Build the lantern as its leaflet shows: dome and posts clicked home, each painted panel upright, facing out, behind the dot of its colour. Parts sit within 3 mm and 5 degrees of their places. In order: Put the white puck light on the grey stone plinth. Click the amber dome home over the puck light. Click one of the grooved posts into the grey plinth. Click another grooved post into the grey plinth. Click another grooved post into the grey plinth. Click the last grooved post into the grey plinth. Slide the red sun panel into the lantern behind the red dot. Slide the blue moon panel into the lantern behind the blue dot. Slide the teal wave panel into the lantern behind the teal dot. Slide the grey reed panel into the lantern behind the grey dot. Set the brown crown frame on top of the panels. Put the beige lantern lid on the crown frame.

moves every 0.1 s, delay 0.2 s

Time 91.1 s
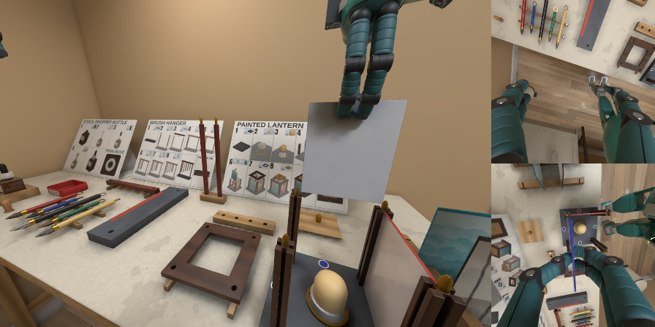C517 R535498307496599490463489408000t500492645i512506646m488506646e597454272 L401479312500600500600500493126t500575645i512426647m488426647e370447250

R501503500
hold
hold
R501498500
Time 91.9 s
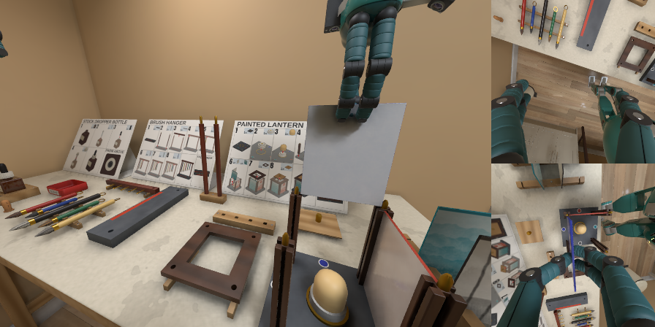C517 R535496307496599490463489408000t500492645i512506646m488506646e597452272 L401479312500600500600500493126t500575645i512426647m488426647e370447250

hold
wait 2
R499501501
R499505500
R499509500
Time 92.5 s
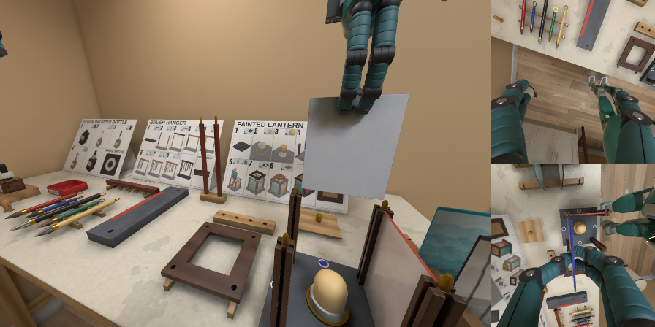C517 R535495307496599490463489408000t500492645i512506646m488506646e597451272 L401479312500600500600500493126t500575645i512426647m488426647e370447250

R500510500
R500508500
hold
R500502500
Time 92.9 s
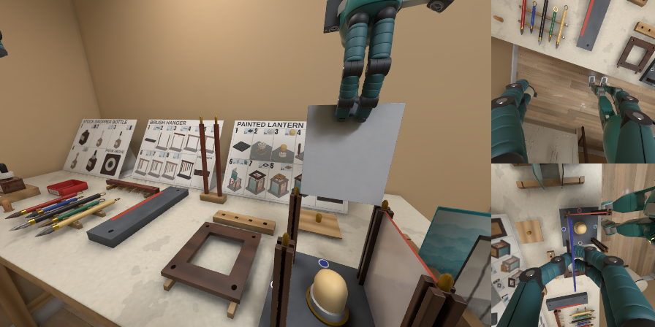C517 R534499307496599490463489408000t500492645i512506646m488506646e597453272 L401479312500600500600500493126t500575645i512426647m488426647e370447250

hold
hold
R500513499501500500500
R500528498
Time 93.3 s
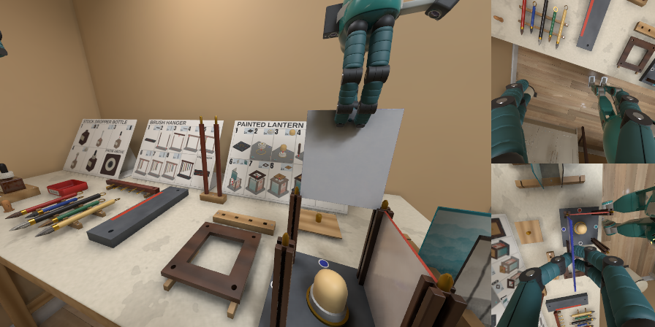C517 R534499307496599490463489408000t500492645i512506646m488506646e598454272 L401479312500600500600500493126t500575645i512426647m488426647e370447250

R501538497501499499500
R501543498502499499500e504517500
R500546499e503519500
R500548499e502522501
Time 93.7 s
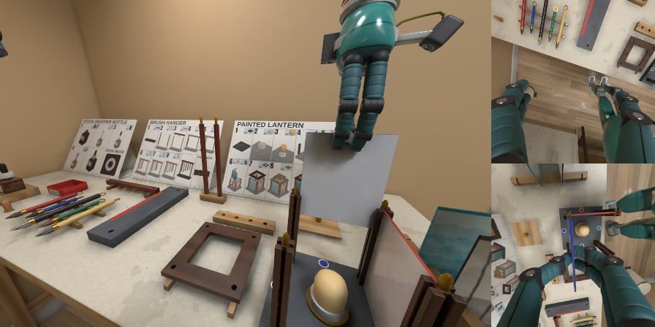C517 R535512307497600491463491407000t500492645i512506646m488506646e599460272 L401479312500600500600500493126t500575645i512426647m488426647e370447250

R500543499
R500532500
R500516500
hold
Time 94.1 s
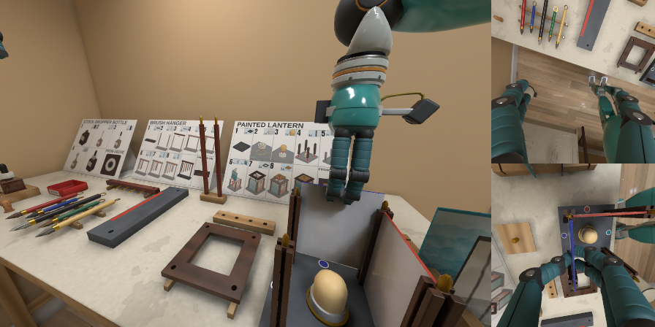C517 R535531307497600492463491407000t500492645i512506646m488506646e600469273 L401479312500600500600500493126t500575645i512426647m488426647e370447250

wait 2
Rt500520488i500482490m500483491
Rt500507497i500494498m500494498
Rt500499500i500501500m500501500
R500500500t500498500i500502500m500502500
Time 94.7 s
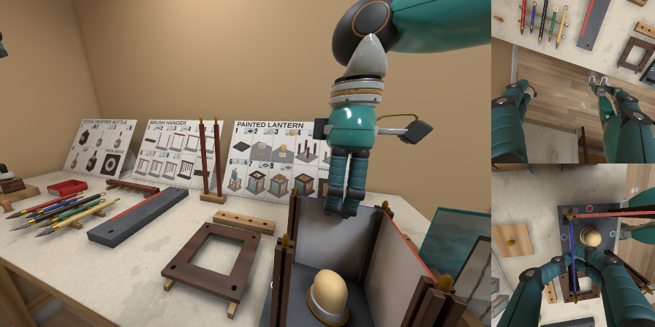C517 R535533307497600492463492407000t500490645i512507647m488507646e600470273 L401479312500600500600500493126t500575645i512426647m488426647e370447250

Rt500497500i500503500m500503500
Rt500497500i500504500m500504500
Rt500493500i500508500m500507500
Rt500495500
Ri500505500
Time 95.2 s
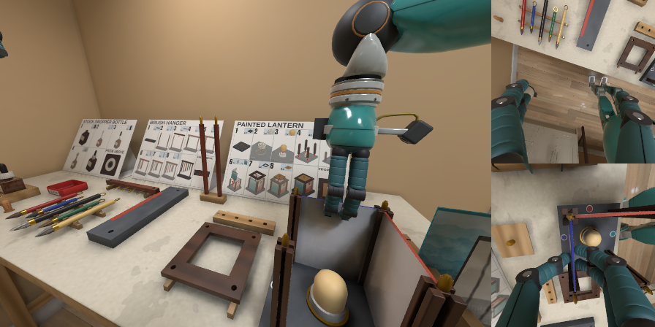C517 R535533307497600492463492407007t500487645i512511646m488511646e600470273 L401479312500600500600500493126t500575645i512426647m488426647e370447250

hold
Rm500502500
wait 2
R500487500
R501475500
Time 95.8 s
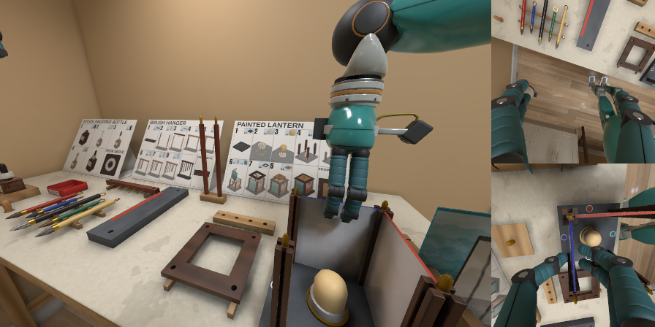C517 R535533307497600492463492407016t500483645i512516646m488516646e600470273 L401479312500600500600500493126t500575645i512426647m488426647e370447250

R507470500
R516474499t500497500i500503500m500503500
R530481499500498500500
R544491499499497500500e527491478
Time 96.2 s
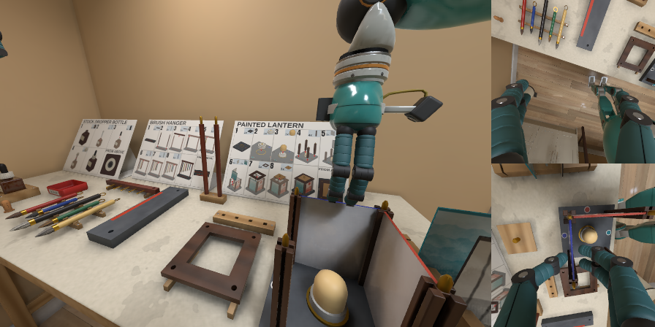C517 R537523306497600493463492407016t500483645i512516646m488516646e602464271 L401479312500600500600500493126t500575645i512426647m488426647e370447250

R553497498499497500500
R555499498500497500500
R555501498500497500500
R554504498500497499500
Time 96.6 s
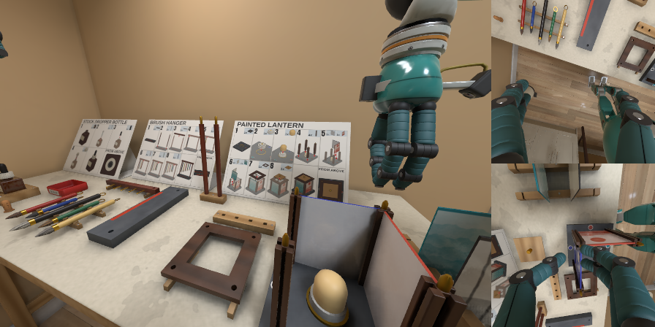C517 R559519305497600492467491406022t500480645i512519646m488519646e615462260 L401479312500600500600500493126t500575645i512426647m488426647e370447250

R554507498500497499500
R552508498500497500500e517498475
R544506498500498500500e513496479
R532505499500498500500
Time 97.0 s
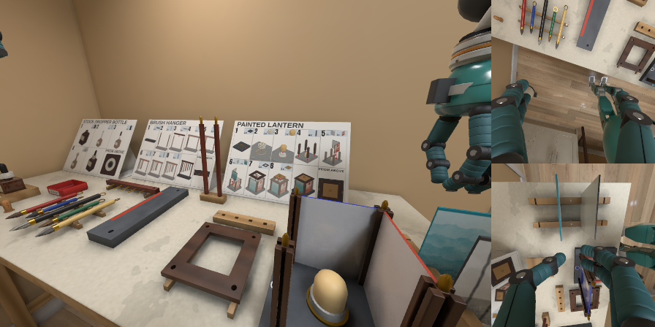C517 R579521305497600492471492405022t500480645i512519646m488519646e624462247 L401479312500600500600500493126t500575645i512426647m488426647e370447250

R516503500
R505501500
R500500500500500499500
hold
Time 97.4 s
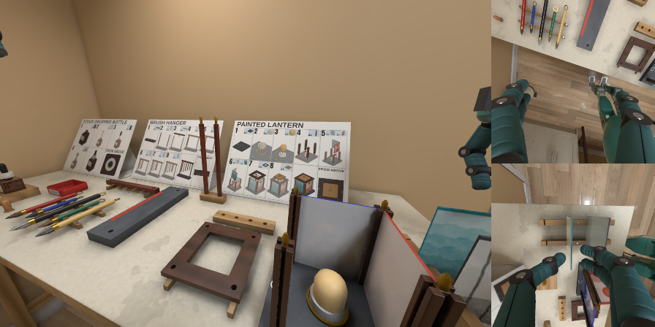C517 R590523304497600492473491404022t500480645i512519646m488519646e626461243 L401479312500600500600500493126t500575645i512426647m488426647e370447250

R500501500
R500509500501503499500
R500518499502506499500
R499522499502505499500
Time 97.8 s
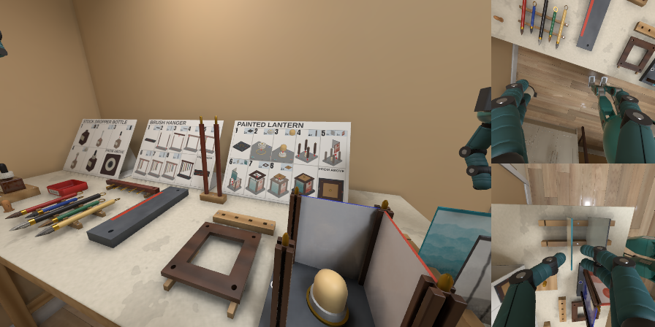C517 R590524304498600492473492404022t500480645i512519646m488519646e626461244 L401479312500600500600500493126t500575645i512426647m488426647e370447250

R500521499502503500500t500503500i500496500m500497500
R500521499t500504500m500496500
R500518500i500496500
R499511500m500499500
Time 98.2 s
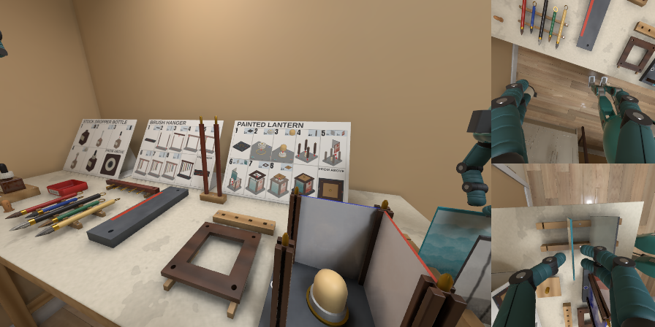C517 R590534304498600495467494406018t500482645i512516647m488517646e627465243 L401479312500600500600500493126t500575645i512426647m488426647e370447250

R500504500t500509497i500492498m500493498
Rt500502500i500498500m500499500
Rt500508497i500494498m500494498
Rt500501502i500497501m500498501
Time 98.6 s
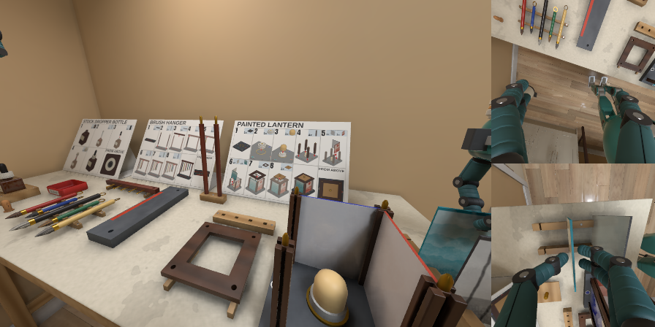C517 R590537304498600495467494406008t500488644i512512646m488513645e627466243 L401479312500600500600500493126t500575645i512426647m488426647e370447250

hold
Rt500500502i500498501m500499502
Rt500504501i500496501m500497501
Rt500505500i500495500m500496500
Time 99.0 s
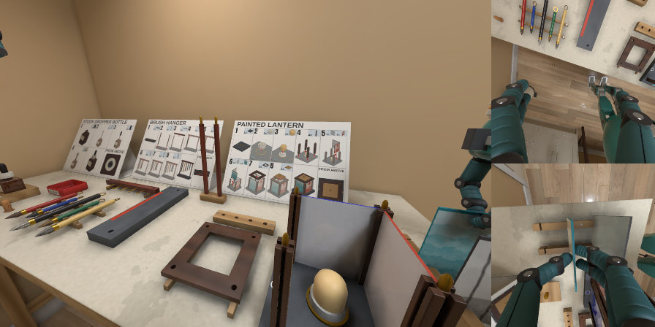C517 R590537304498600495467495406003t500490645i512509647m488511646e627466243 L401479312500600500600500493126t500575645i512426647m488426647e370447250

Rt500500499i500500499m500495500
Rt500506497i500494497m500496498
Rt500518491i500485493m500488494
Rt500528484i500478489m500481490
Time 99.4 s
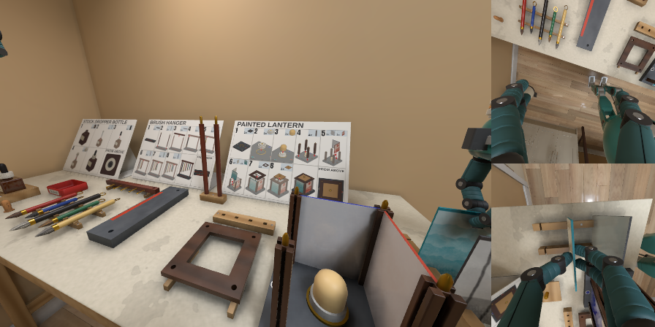C517 R590536304498600495467495406001t500490646i512508647m488508647e627466243 L401479312500600500600500493126t500575645i512426647m488426647e370447250

Rt500530481i500475487m500478488
Ri500475486
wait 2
R500488500
R500475500
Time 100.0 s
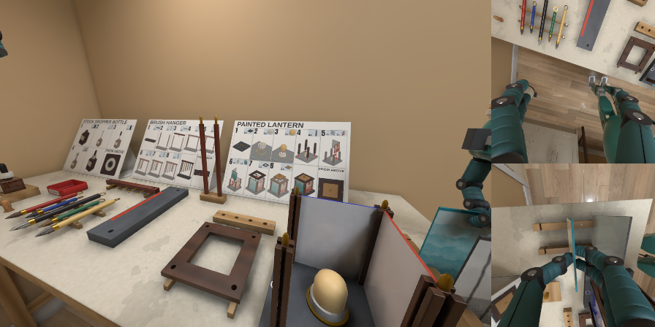C517 R590537304498600495467495406000t500494645i512507647m488507646e627466243 L401479312500600500600500493126t500575645i512426647m488426647e370447250

R498466499
R493464498e498484499
R485461495
R477458492499501500500
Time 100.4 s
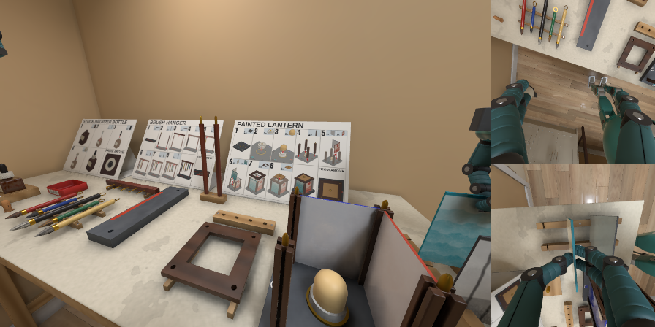C517 R589526304498600495467495406000t500494645i512507647m488507646e627461242 L401479312500600500600500493126t500575645i512426647m488426647e370447250

R472458490
R470456490499501500500
R470458490498501500500
R469460489498501501500e488483512
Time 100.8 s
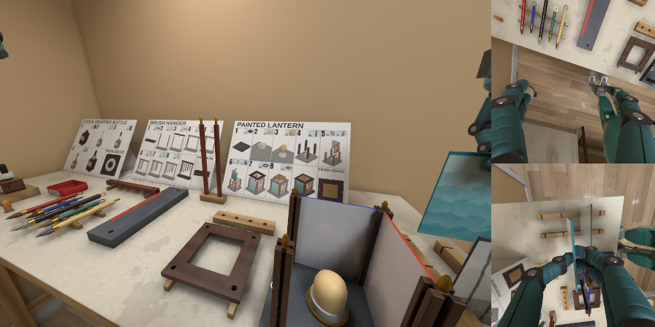C517 R578506299498600494466494406000t500494645i512507647m488507646e624455245 L401479312500600500600500493126t500575645i512426647m488426647e370447250

R465465488
R459470485499501501500
R455480483
R452488482499501500500
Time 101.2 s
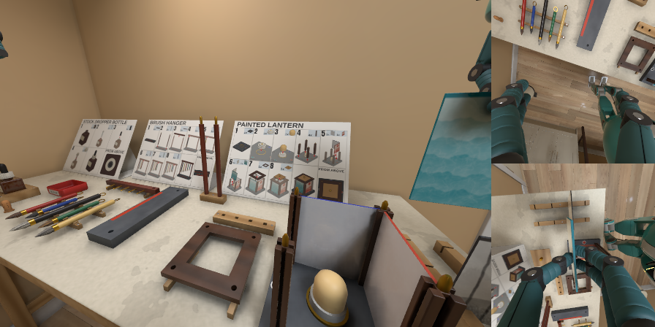C517 R565492295497600493465493407000t500494645i512507647m488507646e619449250 L401479312500600500600500493126t500575645i512426647m488426647e370447250

R451494482498501501500e477491522
R451496482e475491522
R451498482499501501500e473492522
R452499482e471493522
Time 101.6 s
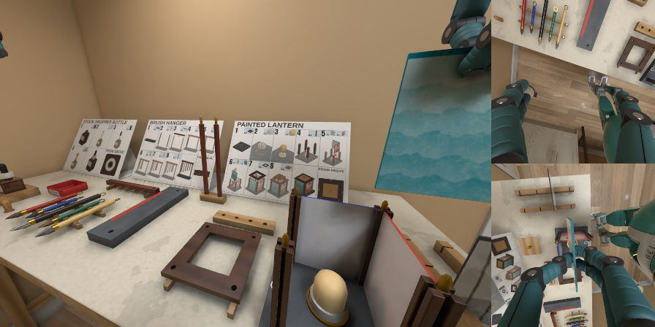C517 R545487287497600491463491407000t500494645i512507647m488508646e609445260 L401479312500600500600500493126t500575645i512426647m488426647e370447250

R460503485499501501500t500527482m500477487e474495518
R471509489
R485515494
R494517498
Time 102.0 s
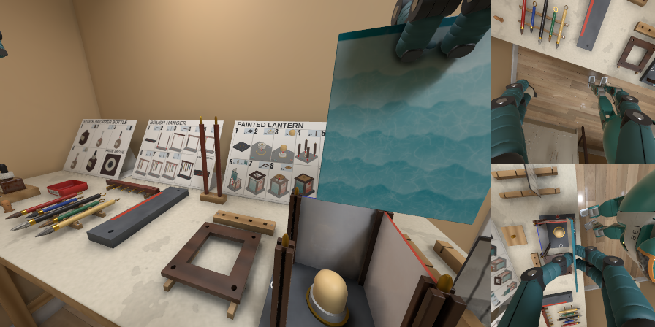C517 R526488280497599490462490408000t500494645i512507647m488507646e598443268 L401479312500600500600500493126t500575645i512426647m488426647e370447250

R499512500
hold
hold
hold
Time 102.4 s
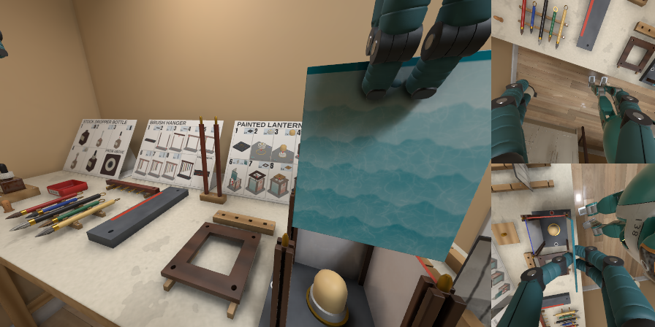C517 R523493279496599490462489408000t500494645i512507647m488507646e598445269 L401479312500600500600500493126t500575645i512426647m488426647e370447250

R500504499
R499508499
R499511499
R500513499
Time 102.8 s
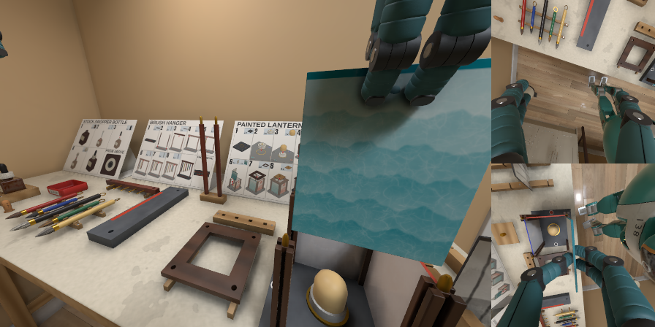C517 R523495279496599490462489408000t500494645i512507647m488507646e598446269 L401479312500600500600500493126t500575645i512426647m488426647e370447250

R500512500
R500509500
hold
hold
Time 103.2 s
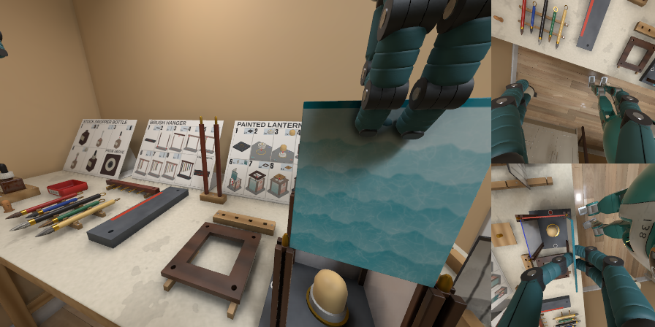C517 R523500279496599490462489408000t500494645i512507647m488507646e598449270 L401479312500600500600500493126t500575645i512426647m488426647e370447250

hold
R500514501
R500529501e501512503
R500539500e501517504
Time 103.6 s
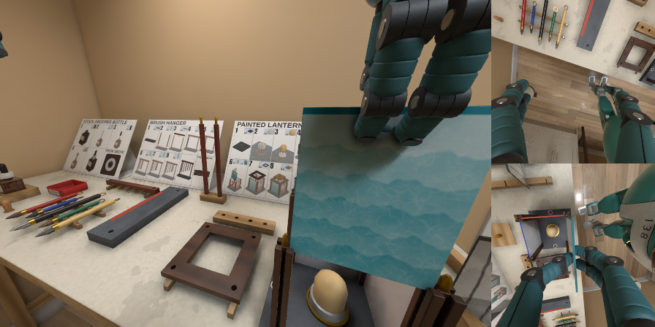C517 R523504279496599490462489408000t500494645i512507647m488507646e598450270 L401479312500600500600500493126t500575645i512426647m488426647e370447250

R500543500500501500500e501521505
R500546500e500525505
R500548499e500527505
R500541499e499523503
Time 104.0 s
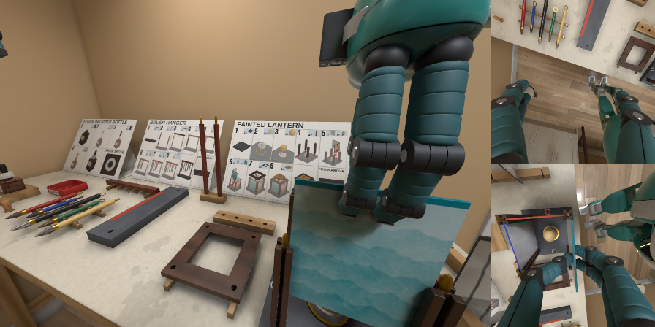C517 R523520279496599489461489409000t500494645i512507647m488507646e598459273 L401479312500600500600500493126t500575645i512426647m488426647e370447250

R500532500
R500517500
hold
hold
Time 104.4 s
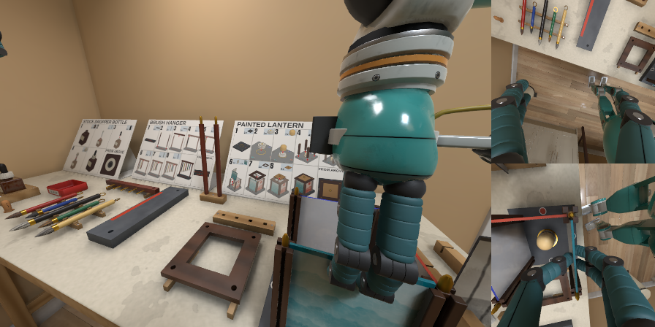C517 R523534279496599490461489408000t500494645i512507646m488507646e598467274 L401479312500600500600500493126t500575645i512426647m488426647e370447250

hold
R500500500
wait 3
Rt500517491i500484493m500485493
Rt500503499i500497499m500497499
Rt500499500i500501500m500501500
Rt500498500i500503500m500503500
Rt500497500i500503500m500503500
Rt500494500i500507500m500506500
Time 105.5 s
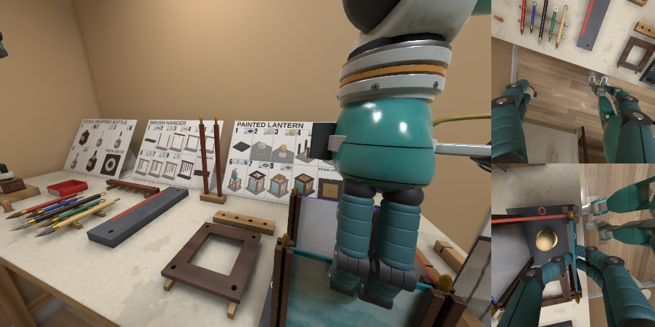C517 R523534279496599490461489408001t500491645i512509647m488509646e598467274 L401479312500600500600500493126t500575645i512426647m488426647e370447250

Rt500492500i500507500m500506500
Rt500494500i500505500
hold
hold
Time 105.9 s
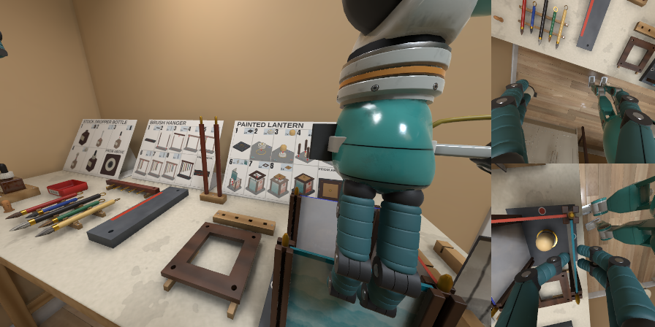C517 R523534279496599490461489408014t500484645i512515647m488515646e598467274 L401479312500600500600500493126t500575645i512426647m488426647e370447250

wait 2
R500489500
R501478500
R505472501
R512473502t500497500i500503499m500503500
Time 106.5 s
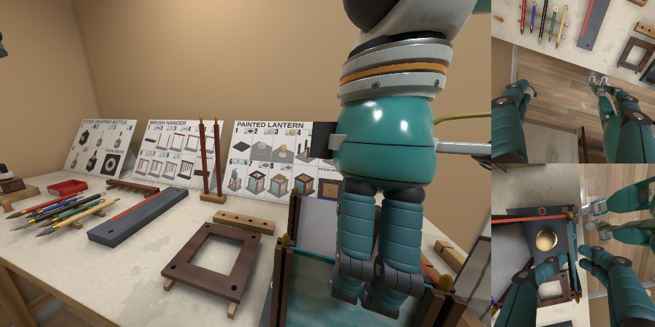C517 R523529279496599490461489408016t500483645i512516647m488516646e599464273 L401479312500600500600500493126t500575645i512426647m488426647e370447250

R525481504500499500500
R538490506500498500500i500503500
R547496506
R551497507500499499500e534493466
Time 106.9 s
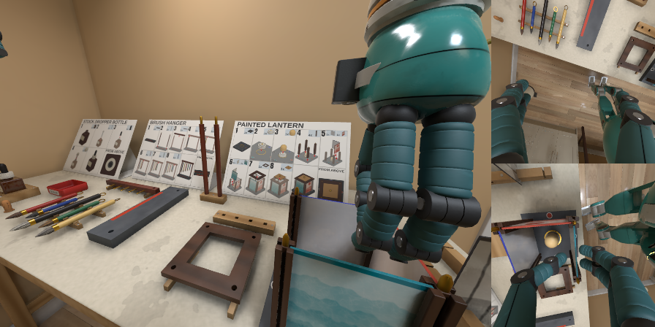C517 R533521281496599490463489408021t500481645i512518646m488519646e607460266 L401479312500600500600500493126t500575645i512426647m488426647e370447250

R552499507500498499500e531493464
R551500507e528495464
R551503507501498499500
R551505507
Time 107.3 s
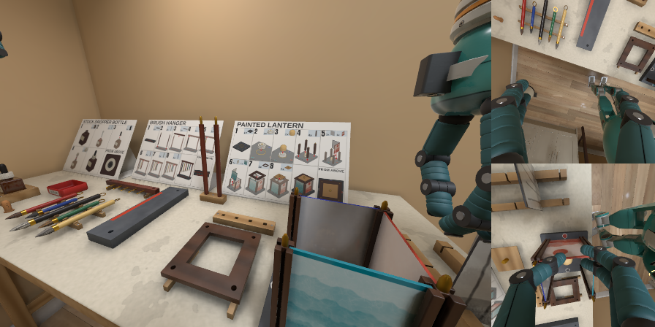C517 R553520283496599490464490407022t500480645i512519647m488519646e621458251 L401479312500600500600500493126t500575645i512426647m488426647e370447250

R550506507
R548507507500499500500
R539506505500498500500
R528504504
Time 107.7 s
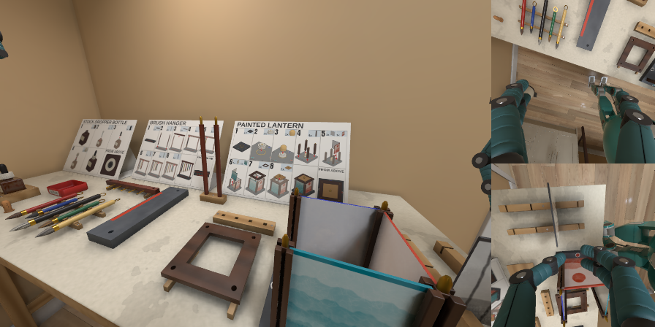C517 R577523287497600491466490406022t500480645i512519647m488519646e629457237 L401479312500600500600500493126t500575645i512426647m488426647e370447250

R515502503501500499500
R505501501
hold
hold
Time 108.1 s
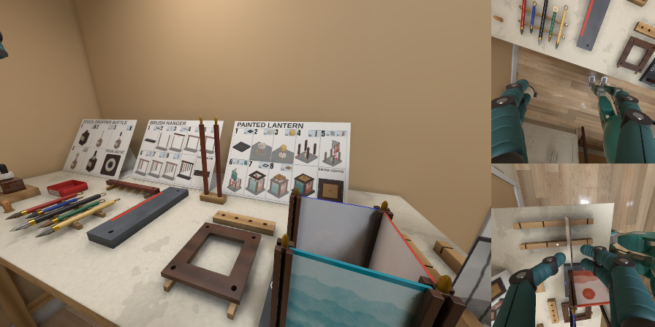C517 R584524288497600492467491406022t500480645i512519647m488519646e630457233 L401479312500600500600500493126t500575645i512426647m488426647e370447250

R499509499501500499500
R499517499503500499500
R500521499503500499500
R500520500t500504500i500496500m500496500
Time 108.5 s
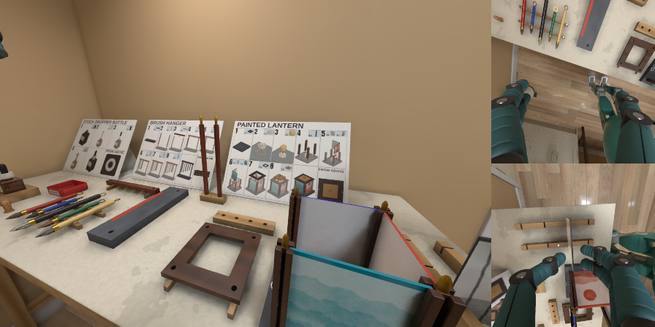C517 R584528287498600494467493406022t500480645i512519647m488519646e631458233 L401479312500600500600500493126t500575645i512426647m488426647e370447250

R499520500t500504499i500497499m500497499e499504504
R500517500t500513495i500489496m500490497
R500510500t500503499i500497499m500498499
Rt500511496i500491497m500492497
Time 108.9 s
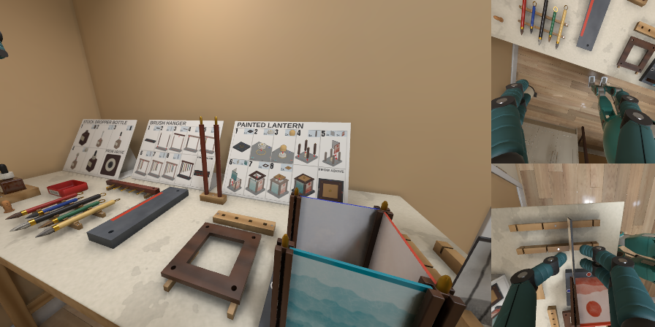C517 R584535287499600495467495406016t500484645i512516646m488516646e630460234 L401479312500600500600500493126t500575645i512426647m488426647e370447250

Rt500495503i500503502m500502502
Rt500502500i500498500m500498500
Rt500510495i500492497m500491497
Rt500524487i500481492m500481492
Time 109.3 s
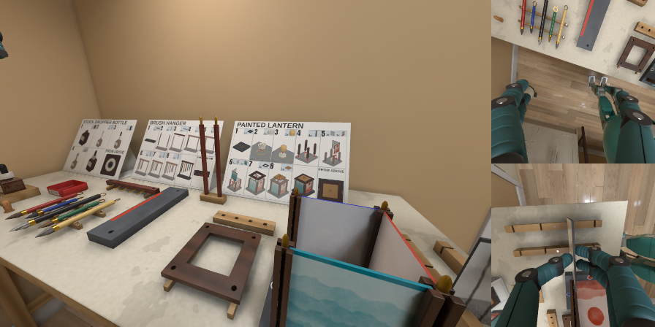C517 R584537287499600495467495406005t500489643i512511645m488512645e630461234 L401479312500600500600500493126t500575645i512426647m488426647e370447250

Rt500494503i500504502m500501502
Rt500502500i500498500m500498500
Rt500513493i500489495m500489495
Rt500524485i500480490m500481490
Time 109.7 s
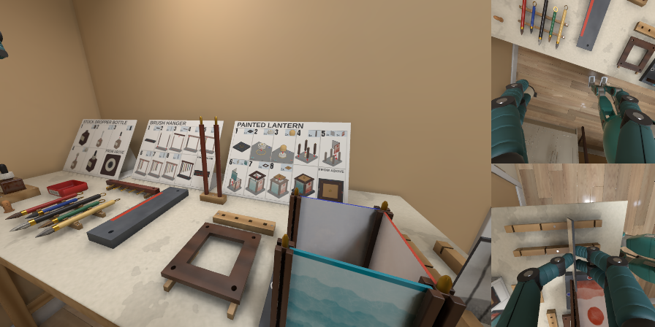C517 R584537287499600495467495406002t500491643i512510645m488509645e631461234 L401479312500600500600500493126t500575645i512426647m488426647e370447250

Ri500482491
Rt500523486i500481491m500481491
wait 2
R500488500m500481490
R499475500
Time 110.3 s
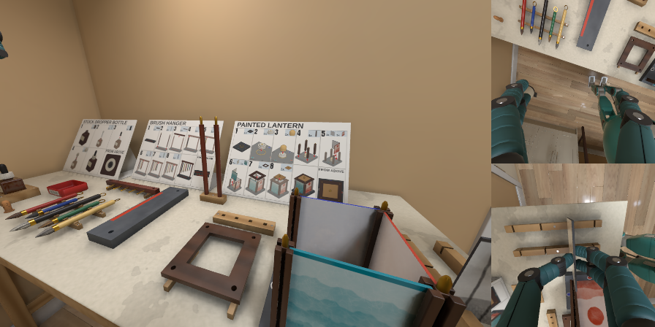C517 R584537287499600495467495406000t500494642i512508645m488508645e631461234 L401479312500600500600500493126t500575645i512426647m488426647e370447250

R497467501500503500500
R493464502500507500500
R485460503501515500500
R477458504501522500500
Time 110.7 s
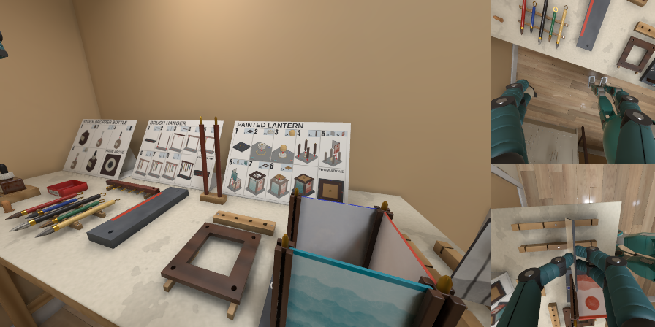C517 R583526287498600495464495407000t500494642i512508645m488508645e630457233 L401479312500600500600500493126t500575645i512426647m488426647e370447250

R471457505500527500500
R470457506500528500500e488484518
R469458506500528501500
R468460506500529501500
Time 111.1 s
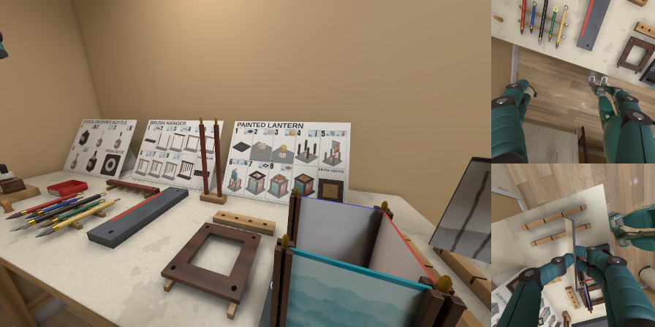C517 R572506290497600497432496427000t500494642i512508645m488508645e626451239 L401479312500600500600500493126t500575645i512426647m488426647e370447250

R464465506500530501500
R459471506500530501500
R455480507500529502500
R451487509500529502500e471487528
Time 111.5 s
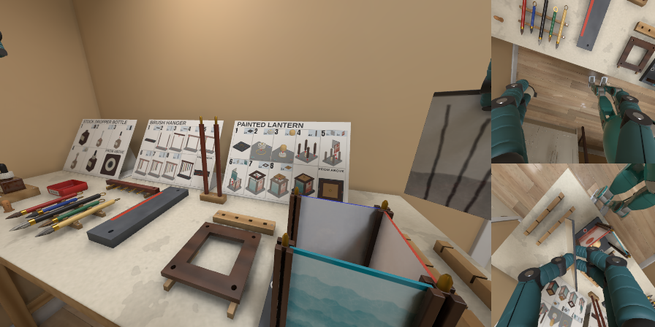C517 R559492292495600499410495457000t500494642i512508645m488508645e618445249 L401479312500600500600500493126t500575645i512426647m488426647e370447250

R449493509499529502500e468487528
R448496509499529502500e465488527
R448498508499529502500e463490526
R450497508500528503500e464490521
